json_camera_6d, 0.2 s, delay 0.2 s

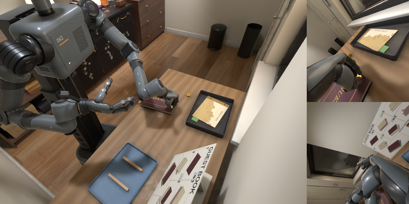R -126 -44 661, 65 -70 31, 76 64 -13, 96, tips 17 -13 122, 29 106 123, 6 107 125, -18 107 121. L 106 25 1005, 3 70 71, -78 46 -43, 6, tips 16 -39 121, 25 -58 122, 6 -64 124, -13 -40 61. Camera 812, -5 -68 -73
{"right": {"position": [-0.126, -0.044, 0.661], "rotation": [0.110, -0.323, -0.940, 0.755, 0.642, -0.132], "gripper": 0.096, "thumb": [0.017, -0.013, 0.122], "index": [0.029, 0.106, 0.123], "middle": [0.006, 0.107, 0.125], "ring": [-0.018, 0.107, 0.121]}, "left": {"position": [0.106, 0.025, 1.005], "rotation": [0.631, 0.540, -0.557, -0.775, 0.465, -0.428], "gripper": 0.006, "thumb": [0.016, -0.039, 0.121], "index": [0.025, -0.058, 0.122], "middle": [0.006, -0.064, 0.124], "ring": [-0.013, -0.040, 0.061]}}

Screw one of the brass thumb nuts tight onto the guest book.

{"right": {"position": [-0.126, -0.045, 0.661], "rotation": [0.111, -0.324, -0.940, 0.755, 0.642, -0.132], "gripper": 0.096, "thumb": [0.017, -0.013, 0.122], "index": [0.029, 0.106, 0.124], "middle": [0.006, 0.107, 0.125], "ring": [-0.018, 0.107, 0.121]}, "left": {"position": [0.103, 0.025, 1.009], "rotation": [-0.214, 0.712, -0.669, -0.977, -0.143, 0.159], "gripper": 0.000, "thumb": [0.022, -0.069, 0.103], "index": [0.024, -0.045, 0.116], "middle": [0.006, -0.045, 0.115], "ring": [-0.013, -0.041, 0.058]}}
